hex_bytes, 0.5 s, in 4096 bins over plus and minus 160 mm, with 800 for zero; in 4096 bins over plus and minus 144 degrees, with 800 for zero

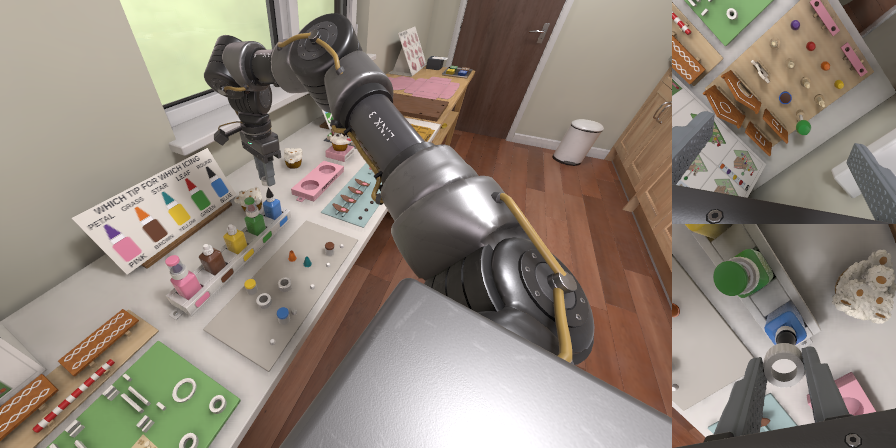R -185 400 632, 1 100 -1, -66 1 75, 30. L -489 221 -111, 0 100 -1, 15 -1 -99, 110. Base. Camera 553, 0 67 75, 100 0 0

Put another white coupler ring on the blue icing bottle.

80281082F8008007F8C46800800800800800800000800800800
